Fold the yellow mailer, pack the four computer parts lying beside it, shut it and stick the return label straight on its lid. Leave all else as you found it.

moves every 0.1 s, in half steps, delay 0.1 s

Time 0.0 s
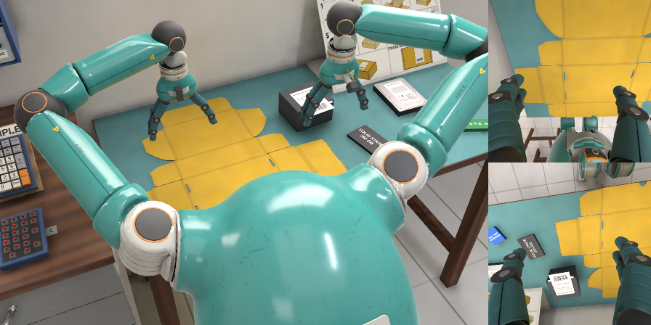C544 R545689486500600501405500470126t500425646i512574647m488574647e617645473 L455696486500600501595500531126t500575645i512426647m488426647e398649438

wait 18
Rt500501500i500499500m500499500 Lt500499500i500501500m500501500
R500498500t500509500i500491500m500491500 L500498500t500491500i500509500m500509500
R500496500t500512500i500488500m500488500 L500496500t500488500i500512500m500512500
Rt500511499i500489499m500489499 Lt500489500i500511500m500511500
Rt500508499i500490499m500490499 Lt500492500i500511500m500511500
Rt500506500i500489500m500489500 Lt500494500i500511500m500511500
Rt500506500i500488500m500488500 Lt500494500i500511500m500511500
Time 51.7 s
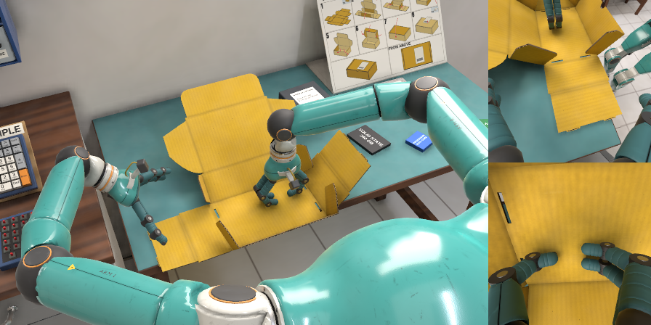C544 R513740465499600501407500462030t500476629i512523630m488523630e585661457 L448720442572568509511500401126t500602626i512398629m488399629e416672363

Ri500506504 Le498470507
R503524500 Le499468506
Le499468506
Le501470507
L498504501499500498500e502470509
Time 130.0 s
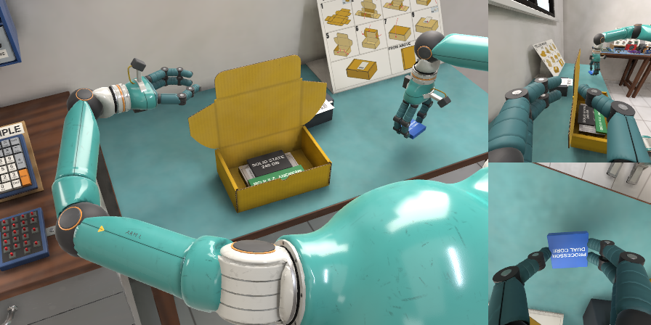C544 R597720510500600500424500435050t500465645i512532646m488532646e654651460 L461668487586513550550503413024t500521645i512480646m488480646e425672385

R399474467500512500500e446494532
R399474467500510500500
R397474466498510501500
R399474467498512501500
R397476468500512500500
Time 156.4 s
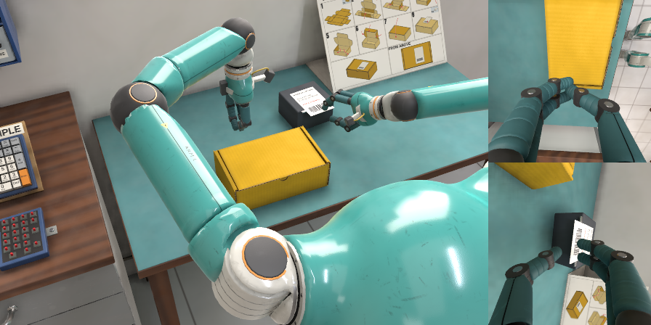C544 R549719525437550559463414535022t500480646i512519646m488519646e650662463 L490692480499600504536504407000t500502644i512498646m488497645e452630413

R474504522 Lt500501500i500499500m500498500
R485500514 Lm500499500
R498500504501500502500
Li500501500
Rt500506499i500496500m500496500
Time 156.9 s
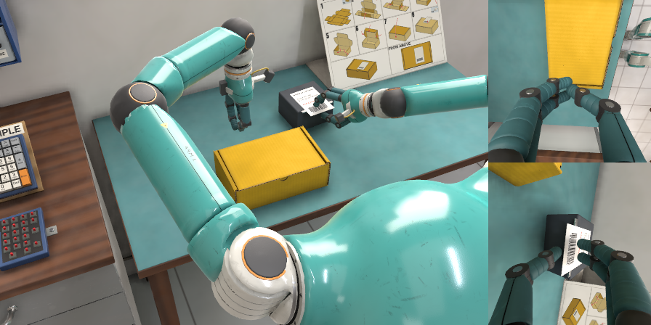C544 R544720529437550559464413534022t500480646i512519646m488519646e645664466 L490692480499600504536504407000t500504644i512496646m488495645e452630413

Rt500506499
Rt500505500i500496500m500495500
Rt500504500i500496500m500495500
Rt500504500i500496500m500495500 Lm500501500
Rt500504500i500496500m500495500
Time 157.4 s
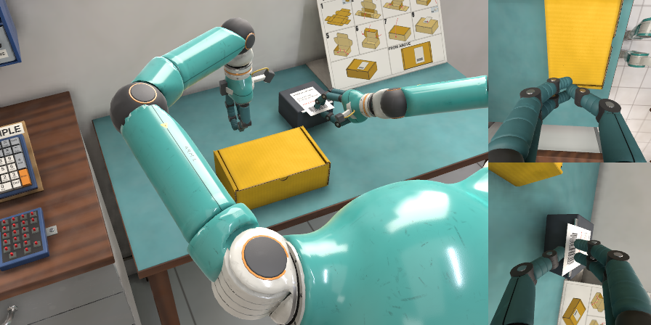C544 R544720529436550559464413534010t500486645i512514646m488513646e645664466 L490692480499600504536504407000t500504644i512496646m488495645e452630413

Rt500504500i500496500m500495500
Rt500504500i500496500m500495500 Li500502499
Rt500504500i500496500m500495500
Rt500502500i500496500m500499500
Rt500499500i500498500m500500499
Rt500505498i500498499m500496498
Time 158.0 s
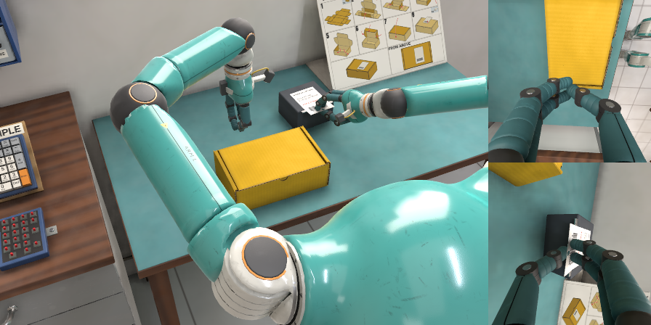C544 R544720529436550559464413534000t500491646i512509647m488508647e645664466 L490692480499600504536504407000t500504644i512496646m488495646e452630413

Rt500510495i500495497m500492496
Rt500514493i500491496m500489496 Lt500498500
hold
hold
Rt500511495i500491496
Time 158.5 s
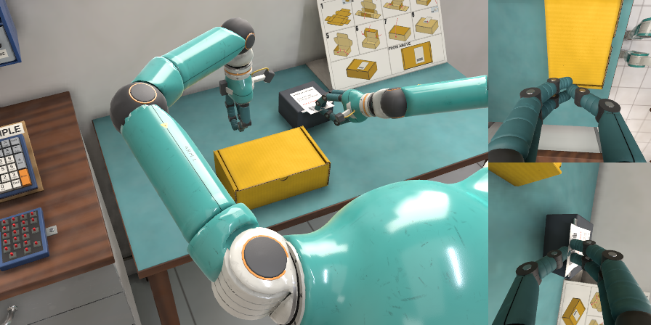C544 R544719529436549559464413534000t500493645i512508646m488507646e645664466 L490692480499600504536504407000t500504645i512496646m488495646e452630413

Lt500499499
hold
hold
hold
R516496485
R532488470
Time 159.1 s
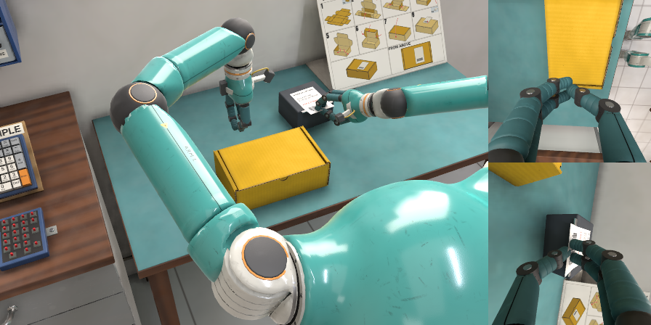C544 R544719529436549559464413534000t500493645i512508646m488507646e645664466 L490692480499600504536504407000t500504644i512496646m488495646e452630413

R544478459499500498500
R543464461e543458474
R537450466
R534438469
R531426466
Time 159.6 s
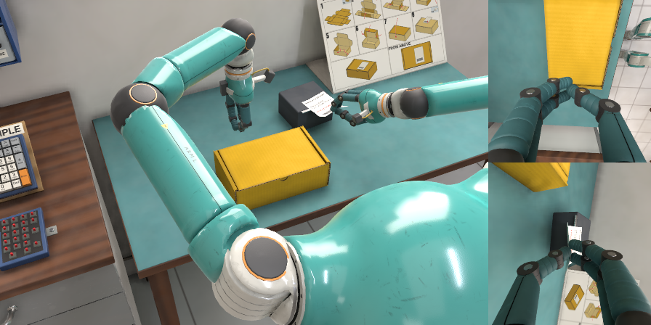C544 R554712520437550559464413534000t500494645i512507646m488506647e656656459 L490692479499600504536504407000t500504644i512496646m488495646e452631413

R522430460501500502500
R485446451504502505500
R447468445505504509500
R425476439507506512500e463526537
R419476434508506514500
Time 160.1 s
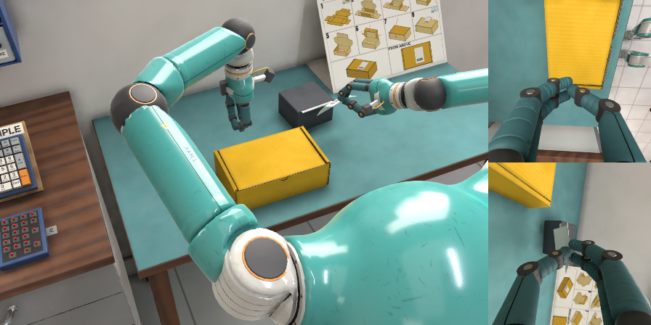C544 R553696507436546561467411533000t500494645i512507646m488506647e660649454 L490692479499600504536504407000t500504644i512496646m488495646e452631413

R416480428508506514500
R416490428508506514500
R417506432508506514500
R417522432509506515500e389590540
R420538433509508515500e383598525
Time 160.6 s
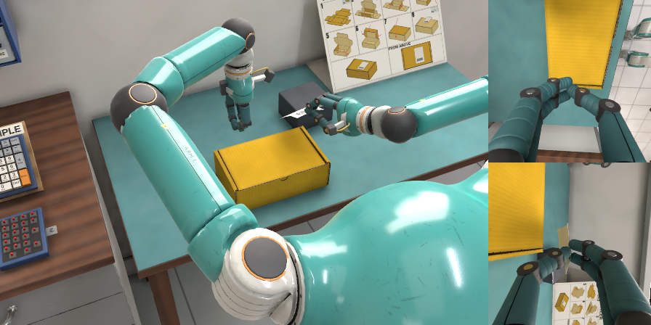C544 R531693489434533568481406527000t500494645i512507646m488506647e641664468 L490692480499600504536504407000t500504644i512496646m488495646e452631413

R428544440508508514500e389596507
R455530462
R486512485
hold
hold
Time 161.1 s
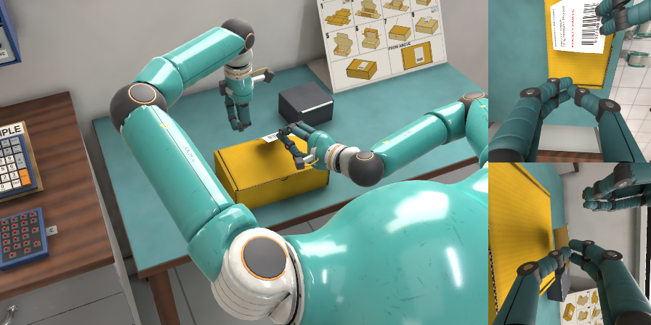C544 R516700477435523573491403523000t500494645i512507646m488506647e619682471 L490692480499600504536504407000t500504644i512496646m488495646e452630413

R500514500497500500500 L515512516
R500528500496500498500 L532522531497500500500
R502534499493500498500 L541526537
R502532496490500497500 L539526538497500500500
R502530493489500496500 L537528535497500500500
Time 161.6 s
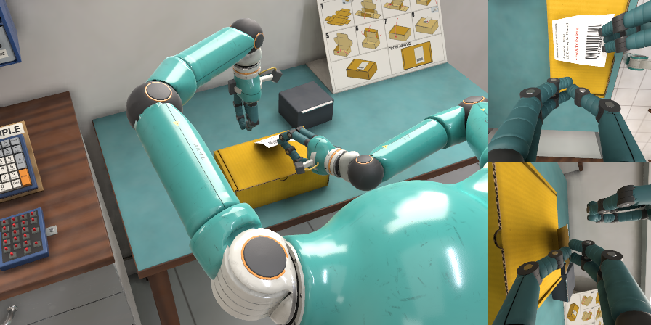C544 R516705477435526572490404526000t500494645i512507646m488506647e619685470 L495696485499600502536502407000t500504644i512496646m488495646e458634418

R503524490488498494500e501498502 L536530533e550520529
R503522490485498494500e500492503 L532534528499500498500e544520524
R504518492486500495500e498496501 L527538522
R504512495492500496500 L521546514500500500500
L517552509
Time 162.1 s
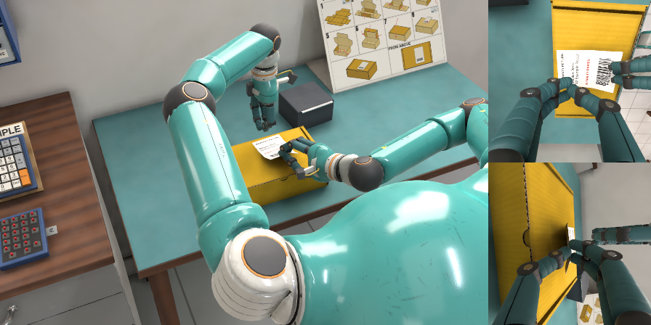C544 R517712474436537568486408537000t500494645i512507646m488506647e620685470 L505704493500600500536500407000t500504644i512496646m488495646e471640426

L512546506
L507542502
L503534500
L501528502
L500520500t500495498i500504499m500503499
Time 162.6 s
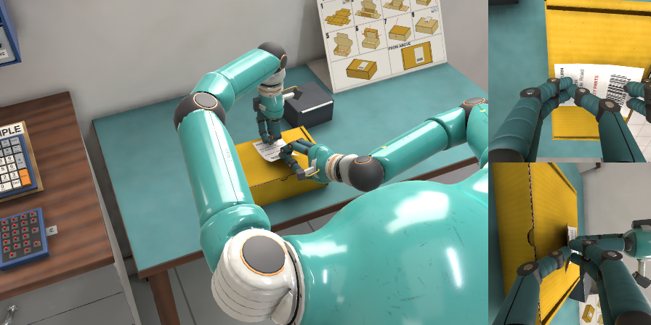C544 R517713474437538567485409538000t500494645i512507646m488506647e620685470 L507716494500600500536500407000t500504644i512497646m488495646e474647428

Ri500493497m500490495 Lt500488494i500509496m500509496
L502518499t500481489i500514493m500514493
Lt500482490
Lm500512494
hold
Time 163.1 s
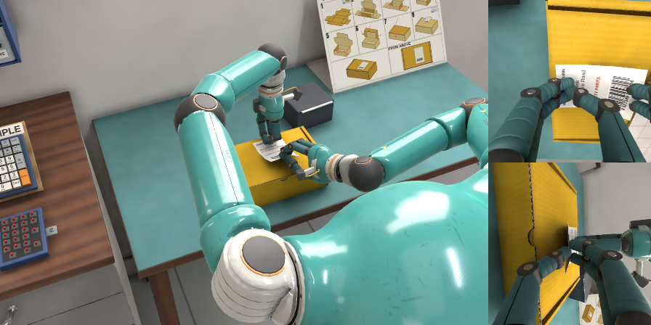C544 R517713474437538567485409538000t500494645i512507646m488506646e620685470 L508717494500600501536501407000t500501643i512498644m488498644e474648428

Rt500505498i500496499m500495498
Rt500501500i500499500m500499500
Rt500498500i500501500m500502500
Rt500497500i500503500m500503500
Rt500496500i500504500m500504500
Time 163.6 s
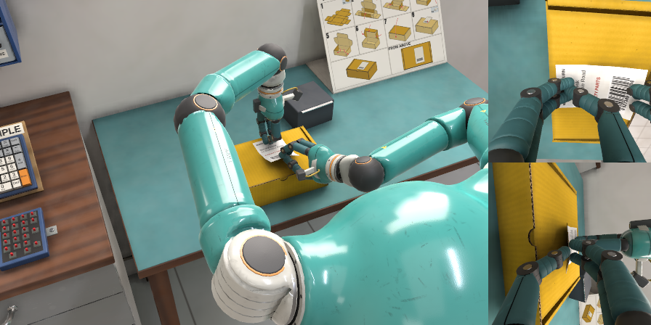C544 R517713474437538567485409538000t500492645i512508646m488507647e620685470 L508717494500600501536501407000t500501643i512498644m488498644e474648428

Rt500492500i500508500m500508500
Rt500491500i500506500m500507500
Rt500492500
Rt500493500i500502501
hold
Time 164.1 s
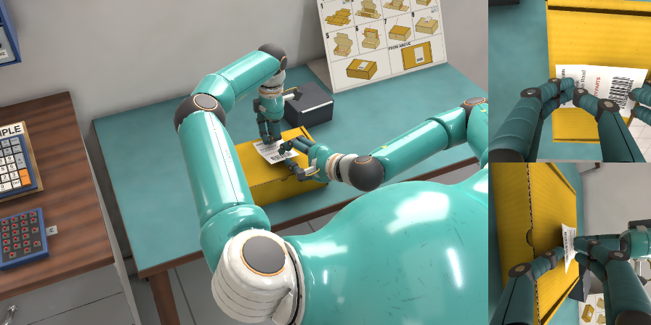C544 R517712474437538567485409538014t500484645i512515646m488515647e620685470 L508717494500600501536501407000t500501643i512498644m488498644e474648428

Rt500495501
hold
hold
hold
R504502492497500500500t500494501i500502500m500502500
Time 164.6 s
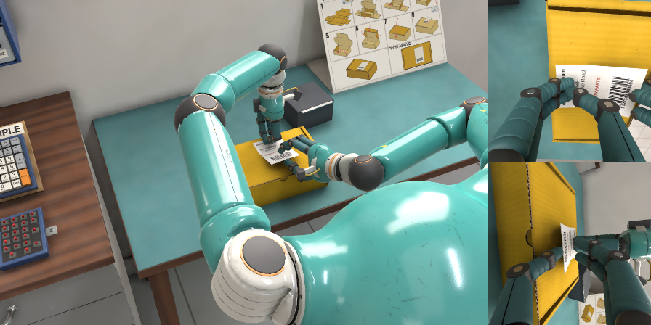C544 R517712474437538567485409538016t500482645i512516647m488516647e620685470 L508717494500600501536501407000t500501643i512498644m488498644e474648428

R508498478493500498500
R514494466491498495500t500488500i500509500m500509500 L500516497501500502500
R521490458490494490500t500486499i500511500m500511500 L499514498505500504500
R532486476497482480500t500488498 L495506496506500505500
R540482512509464465500t500498500e567402509 L498492494
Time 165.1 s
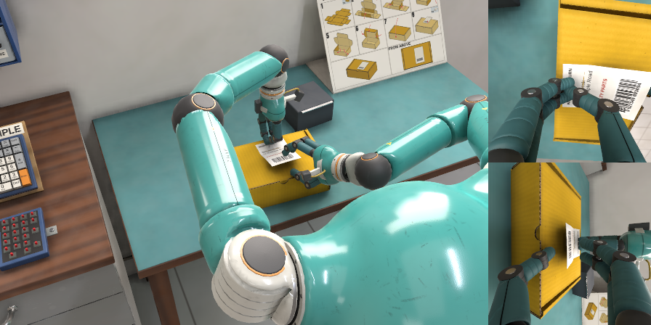C544 R521710467437546563478412542039t500468646i512525647m488524647e620684471 L508717494499600503536503407000t500501643i512499644m488498644e473647428

R546480533516450452500t500502500e590366501 L503484485500500500500
R553478540520442447500t500505500e591356483 L513486467e480474488
R556476540520440447500t500504500 L513504465
R557474542518446451500 L507522482
R557474544515452458500 L502528496
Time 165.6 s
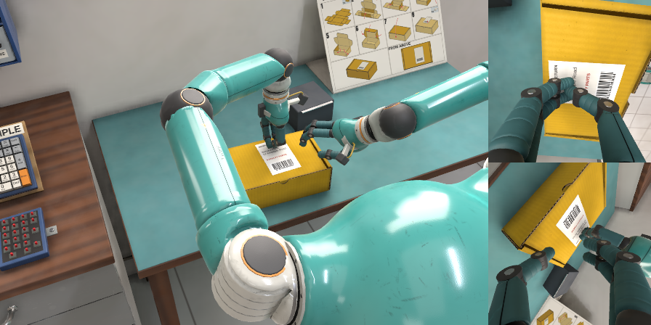C544 R534705476438566541429430505041t500470645i512528647m488528647e640652468 L510715488498600504536505407000t500501643i512498645m488498645e469643426

R558476549513458462500 L500516500
R564474554511462466500 L502508499
R570470557511464469500 L502494496
R573468562512466470500 L505484486
R576468562512466470500 L511484471
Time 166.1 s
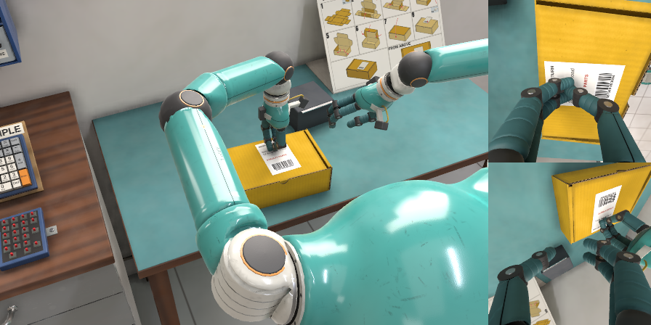C544 R552697490449581530415458469040t500471646i512528647m488528647e653636458 L510716487499600504536504407000t500501643i512498645m488498645e468643425

R566474550508470474500 L513500465
R535486526503484485500 L508520478
L501528494
L500518500
L500506500
